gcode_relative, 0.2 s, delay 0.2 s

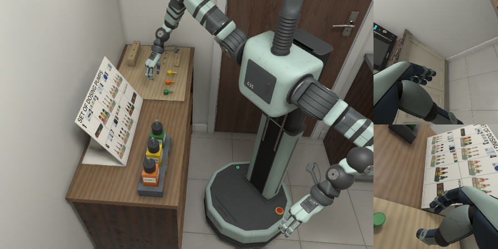R 293 -526 123, 0 0 -100, 94 35 0, 39, tips 13 13 104, 20 65 105, 5 65 105, -8 34 55. L 341 418 192, 1 1 -100, -100 5 -1, 81, tips 13 10 103, 18 -89 104, 3 -89 105, -11 -90 102. Base. Camera 849 584 1067, -38 -57 -73, -83 56 0

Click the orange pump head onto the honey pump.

T1 G91 G1 X-32.3 Y-9.1 Z-21.9 A0.0 B-0.1 C7.1 S39.4
